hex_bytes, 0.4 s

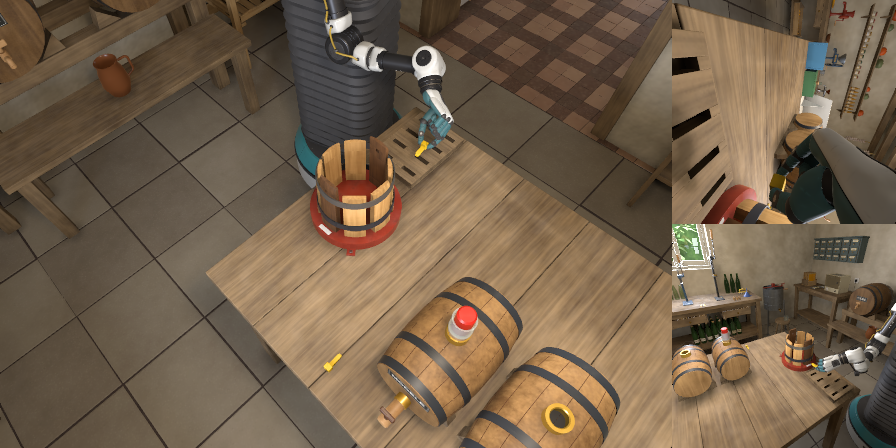R 202 1021 880, -49 58 -65, 80 1 -60, 6, tips 16 31 124, 16 59 126, 7 45 62, -10 43 56, -22 42 51. Base. Camera 1909, -4 85 52, 100 5 0

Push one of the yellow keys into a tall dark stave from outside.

4505F37AB954877923FFF800800800800800800800800800800800800800800800800800800
